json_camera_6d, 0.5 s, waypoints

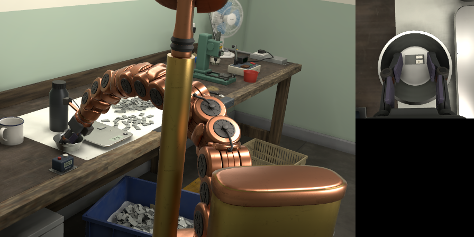R -397 82 1763, -56 63 54, 52 -25 82, 42. Camera 1488, 9 -94 -34
{"arm": {"position": [-0.397, 0.082, 1.763], "rotation": [-0.647, -0.740, 0.186, 0.519, -0.248, 0.818], "gripper": 0.042}}

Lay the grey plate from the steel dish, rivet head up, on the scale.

{"arm": {"position": [-0.397, 0.082, 1.763], "rotation": [-0.647, -0.740, 0.187, 0.520, -0.248, 0.817], "gripper": 0.031}}
